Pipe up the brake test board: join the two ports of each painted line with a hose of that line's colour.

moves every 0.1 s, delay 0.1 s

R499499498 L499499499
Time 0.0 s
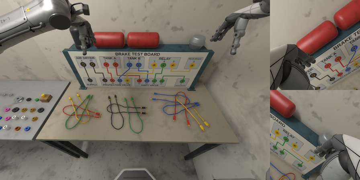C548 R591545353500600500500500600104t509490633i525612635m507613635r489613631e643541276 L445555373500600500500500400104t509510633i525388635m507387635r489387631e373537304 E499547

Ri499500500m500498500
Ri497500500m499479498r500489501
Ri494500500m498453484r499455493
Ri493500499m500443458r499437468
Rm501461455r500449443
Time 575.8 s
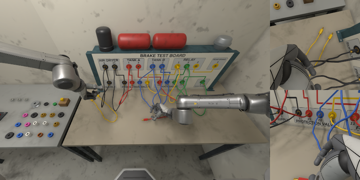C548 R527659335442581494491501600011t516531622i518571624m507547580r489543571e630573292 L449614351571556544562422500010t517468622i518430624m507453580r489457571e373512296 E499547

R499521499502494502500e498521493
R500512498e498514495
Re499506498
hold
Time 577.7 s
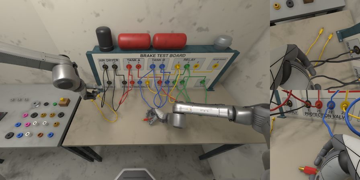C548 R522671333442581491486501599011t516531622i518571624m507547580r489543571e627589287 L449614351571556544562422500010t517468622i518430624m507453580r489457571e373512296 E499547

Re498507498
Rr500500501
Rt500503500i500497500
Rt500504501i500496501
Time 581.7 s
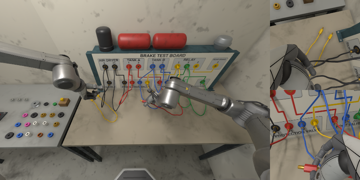C548 R517634348443582508549526583001t518539621i521563624m507549568r489547560e616593297 L449613351571556544562422500010t517468622i518430624m507453580r489457571e373512296 E499547

R492479521493518502500t502520492
R493480523493518503500t502520492
R493480524493519503500t502520492
R493482524494519504500t502519492
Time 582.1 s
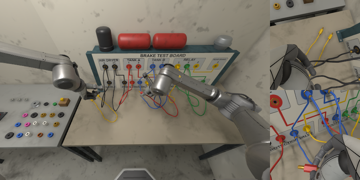C548 R514627357442581514565535567001t518539621i521563624m507549568r489547560e608592303 L449613351571556544562422500010t517468622i518430624m507453580r489457571e373512296 E499547

R493482524495518504500t502519492
R493483524495518505500t502520492
R493484525495518505500t502520492e478484519
R494486525496519506500t502519492e480484517
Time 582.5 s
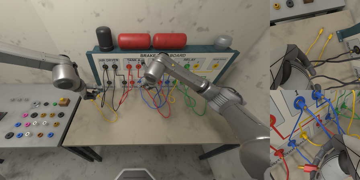C548 R511619369442578524579546542001t518539621i521563624m507549568r489547560e596588313 L449613351571556544562422500010t517468622i518430624m507453580r489457571e373512296 E499547

R494486526496519506500t502519492e481481517
R495489525496518506500t502520492e482485514
R495489525497518507500t502520492e481486513
R496490525498519507500t502519492e480494509
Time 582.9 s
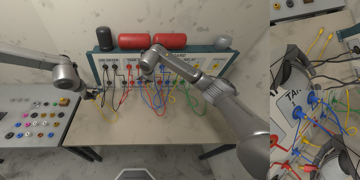C548 R508615380443574535582555517001t518539621i521563624m507549568r489547560e589582319 L449614351571556544562422500010t517468622i518430624m507453580r489457571e374512296 E499547

R496491525499519507500t502519492
R497493524499519507500t502520492
R497495523499517507500t502520492
R498496522500512505500t502519492
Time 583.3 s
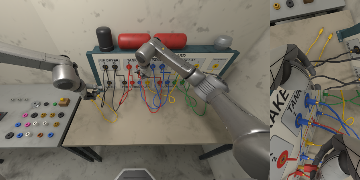C548 R507612392447570548577563495001t518539621i521563624m507549568r489547560e581581322 L449614351571556544562422500010t517468622i518430624m507453580r489457571e374512296 E499547

R500497519501506503500t502519492
R501498511501502501500t502520492
Rt502517493i502481489
Rt501512496i501487493
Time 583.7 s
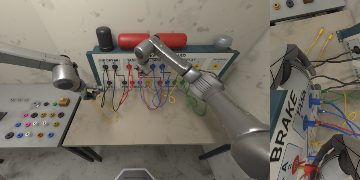C548 R507612397448568551576565491001t518539621i521563624m507549568r489547560e578579323 L449614351571556544562421500010t517468622i518430624m507453580r489457571e374512296 E499547

Rt501508498i501490496
R501499499t501508498
R501499499500501500500t501508498i501489495
Rt500508497
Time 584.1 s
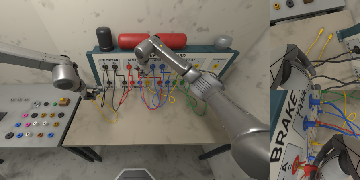C548 R507611397448568551576565491001t518539622i519564625m507549568r489547560e578579323 L449614351571556544562421500010t517468622i518430624m507453580r489457571e374512296 E499547

Rt500508497
R501499500t500509497
R502499501500502500500t500509497
R503499502t500509497
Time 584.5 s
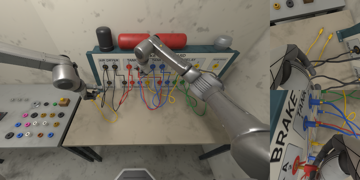C548 R507612398448568552576565490002t518538622i519564624m507549568r489547560e578579323 L449614351571556544562421500010t517468622i518430624m507453580r489457571e374512296 E499547

R502499502t500509497
R502499503t500509497
R501498503t500509497
R501499503t500509497
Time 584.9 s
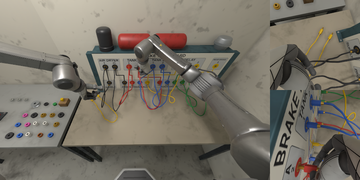C548 R507611400449568552575565489002t518538622i519564624m507549568r489547560e577578323 L449614351571556544562421500010t517468622i518430624m507453580r489457571e374512296 E499547

R501499502t500509497
R501499502t500510497i502488494
Rt500512496i502486492
Rt500514495i503484491
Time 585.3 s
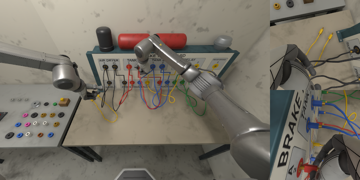C548 R507611401449568552575565489001t518539621i519564624m507549568r489547560e577578324 L449614351571556544562421500010t517468622i518430624m507453580r489457571e374512296 E499547

Rt500516494i503482490
Rt500518493i503481489
Rt502520492i499480488
R500498501500500500500t502519492
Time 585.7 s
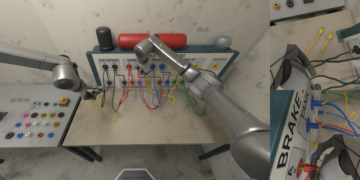C548 R507612401449568552575565489001t518539621i524563624m507549568r489547560e577578324 L449614351571556544562422500010t517468622i518430624m507453580r489457571e373512296 E499547

Rt502520492
Rt502520492
Rt502520492
Rt502520492
Rt502520492
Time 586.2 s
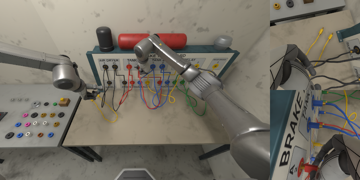C548 R507611401449568552576565489001t518539621i520563623m507549568r489547560e577578324 L449614351571556544562421500010t517468622i518430624m507453580r489457571e374512296 E499547

R501500500t502521492i503479488
R501500501t504530485i506470480r500499501
R501500503t504533483i506469477
R501500506t504533482
R501500510t504533482
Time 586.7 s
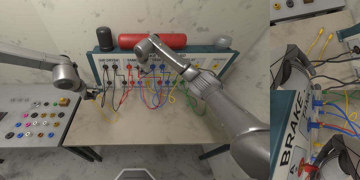C548 R507611401449569552576565489001t518539621i519563623m507549568r489546561e576577325 L449614351571555544562421500010t517468622i518430624m507453580r489457571e374512296 E499547

R501501513t504533483
R502500515t504533483
R502500515t504533483r500500499
Rt504532483
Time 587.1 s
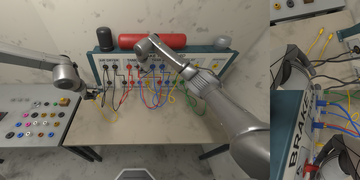C548 R507611405449569552576564489000t518539621i519563622m507549568r489546561e574576326 L449614352571555544562422499010t517468622i518430624m507453580r489457571e374512297 E499547

R502500506t504532483
R503500500t503529486i506471482e500504499
R503500499t501514495i503485494
R502500499t500500499i500499500
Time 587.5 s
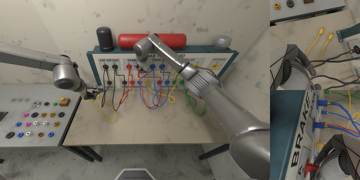C548 R507611404449568553575565489000t518539621i519563622m507549568r489546560e575577325 L449614352571556544562421500010t517468622i518430624m507453580r489457571e374512297 E499547

Ri499501500
Rt500500499
Ri500501500
Rt500499500i500501500
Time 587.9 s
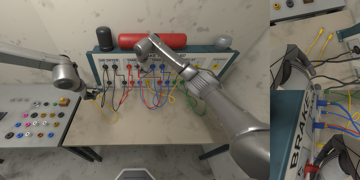C548 R507611404450569552576565488004t518537621i519565623m507548568r489546560e575577325 L449614351571556544562421500010t517468622i518430624m507453580r489457571e374512296 E499547

Rt500499500i500502499
Rt500499500i500502499
Rt500499500i500501500
hold
Rm500500501r500500501
Rt500498501i500501501m500499506r500498505
Rr500499506
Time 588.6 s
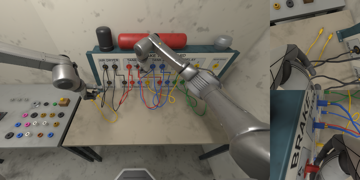C548 R507611404449569552576564488007t517535621i519568623m507549568r489546560e575577324 L449614351571556544562421500010t517468622i518430624m507453580r489457571e373512295 E499547

Ri499501501m500500506r500499506
Rt500498500m500500506r500499506
Rt500499500m500500506r500499505
R502498499m500500502
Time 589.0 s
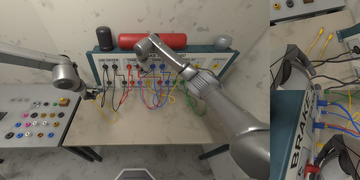C548 R507611404449569552576565488009t517533622i518569624m507547577r489544569e575577324 L449614351571556544562421500010t517468622i518430624m507453580r489457571e373512295 E499547

Rm500500502
hold
hold
R506492491 L500500499500498503500t500501500
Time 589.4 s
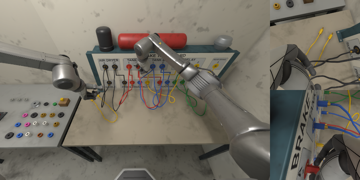C548 R507611404449569552576565488009t517533622i518569624m507547580r489544571e575577324 L449614351571556544562421500010t517468622i518430624m507453580r489457571e373512295 E499547

R510486482 L498502499500495506500
R510488467500500501500e523500495 L497504500501491509500
R506495453500499502500e526502493 L495506502501488512500
R501501445500498503500e526507490 L492509504500486514500
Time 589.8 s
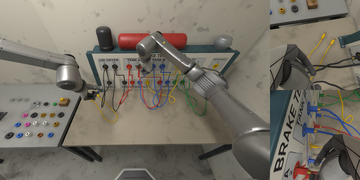C548 R510607392449568553575565489009t517533622i518569624m507547580r489544571e584577322 L447616352559563551570429506011t516469622i518430624m507453580r489457571e379511300 E499547

R498504443500497504500e525504490 L489512505499486514500
R495508443499497504500e520505491 L486516506499486514500
R494508444499497503500e515512490 L484518508499486514500
R493509444499496503500e513508492 L483520509498486514500
